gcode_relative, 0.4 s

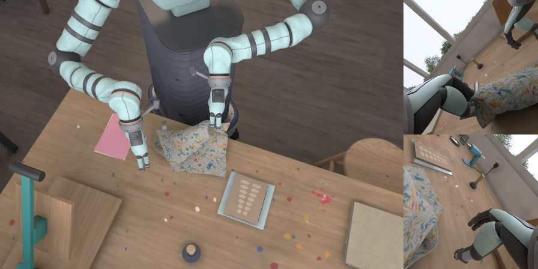R 458 -356 62, -6 0 -100, 97 -23 -6, 53, tips 12 6 105, 18 72 106, 3 72 105. L 476 -134 116, 23 -9 -97, -88 40 -24, 1, tips 13 -33 103, 18 -46 105, 4 -46 105. Camera 888 -377 968, -41 20 -89, 42 91 1

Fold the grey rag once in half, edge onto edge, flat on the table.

T1 G91 G1 X16.5 Y63.5 Z-3.5 A1.8 B6.6 C12.7 S53.7
T2 G91 G1 X0.0 Y0.0 Z0.0 A0.0 B0.0 C0.0 S0.0
